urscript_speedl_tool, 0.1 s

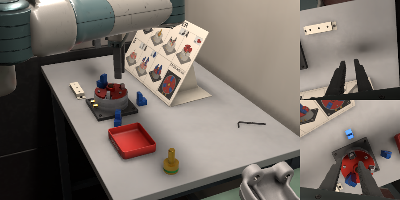R -98 605 1312, 0 100 0, -14 0 -99, 42. L -207 590 1548, 0 100 0, -39 0 92, 22. Base. Camera 735, 1 48 88, 100 -1 0

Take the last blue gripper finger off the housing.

speedl(in_tool([-0.130, 0.058, -0.022, 0.02, 0.02, 1.03]), a=5) # right
rq_move(172) # right
speedl(in_tool([0.000, 0.000, 0.000, 0.00, 0.00, 0.00]), a=5) # left
rq_move(211) # left
set_base([0.000, 0.000, 0.00])
